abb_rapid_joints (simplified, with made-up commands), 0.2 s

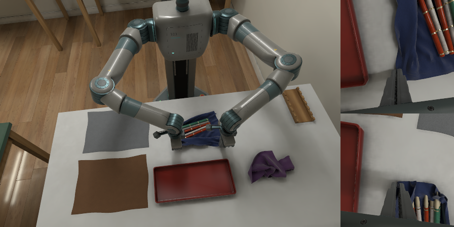R joints 96 27 -105 94 -85 77 -24, 637 -116 882, 0 0 -100, -100 0 0, 7. L joints 98 25 -107 89 97 -76 -28, 657 120 885, 0 0 -100, -100 0 0, 2. Torso joints 664. Base. Camera 1057 -133 1934, -51 1 -86, 11 99 -6
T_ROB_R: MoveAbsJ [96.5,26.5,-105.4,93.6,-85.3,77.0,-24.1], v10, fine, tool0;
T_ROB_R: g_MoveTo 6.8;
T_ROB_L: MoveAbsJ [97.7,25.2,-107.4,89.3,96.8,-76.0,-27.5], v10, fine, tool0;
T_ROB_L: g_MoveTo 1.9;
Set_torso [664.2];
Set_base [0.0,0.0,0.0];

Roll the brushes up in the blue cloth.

T_ROB_R: g_MoveTo 4.3;
T_ROB_L: g_MoveTo 0.1;
